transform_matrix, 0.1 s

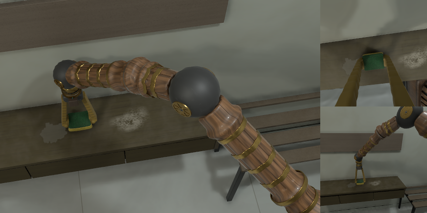R 754 724 31, 0 1 -100, -3 -100 -1, 81. Camera -143 636 1686, 47 -12 -87, -21 -98 2
matrix: 1.000 -0.027 0.001 0.754 -0.027 -1.000 0.008 0.724 0.001 -0.008 -1.000 0.031; gripper: 0.081

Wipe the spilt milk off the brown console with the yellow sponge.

matrix: 1.000 -0.027 -0.002 0.753 -0.027 -1.000 0.000 0.702 -0.002 0.000 -1.000 0.042; gripper: 0.080
